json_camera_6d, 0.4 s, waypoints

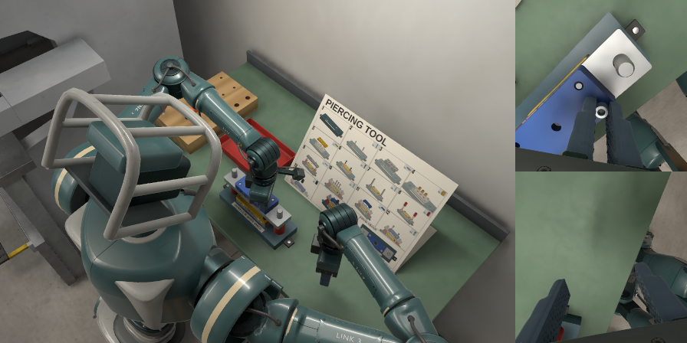R 166 224 1087, 3 60 80, -31 77 -56, 66. L 18 84 1226, 2 60 80, -26 78 -57, 12. Base. Camera 1160, -2 -60 -80
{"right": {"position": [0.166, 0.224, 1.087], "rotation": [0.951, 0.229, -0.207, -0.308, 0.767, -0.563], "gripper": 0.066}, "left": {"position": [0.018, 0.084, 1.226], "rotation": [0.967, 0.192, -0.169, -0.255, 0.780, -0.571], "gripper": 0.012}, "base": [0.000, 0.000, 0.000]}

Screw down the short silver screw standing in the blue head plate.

{"right": {"position": [0.166, 0.224, 1.087], "rotation": [0.951, 0.229, -0.208, -0.308, 0.767, -0.563], "gripper": 0.066}, "left": {"position": [0.019, 0.084, 1.224], "rotation": [0.863, 0.393, -0.317, -0.504, 0.701, -0.505], "gripper": 0.023}, "base": [0.000, 0.000, 0.000]}
